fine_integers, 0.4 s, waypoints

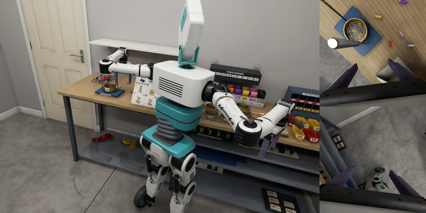R 130 -521 113, 0 0 -100, -99 13 0, 128. L 115 634 140, -1 0 -100, 98 -18 -1, 117. Base. Camera -870 -610 750, 68 57 -46, 67 -74 7
12963,-52117,11301,20710,-23580,-20,12800,11539,63369,13958,-24125,-20024,67,11651,0,0,0

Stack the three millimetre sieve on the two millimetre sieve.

12966,-52116,11318,20709,-23582,-24,12800,27883,61374,15982,-25535,-18251,50,11651,-4,-8,-2
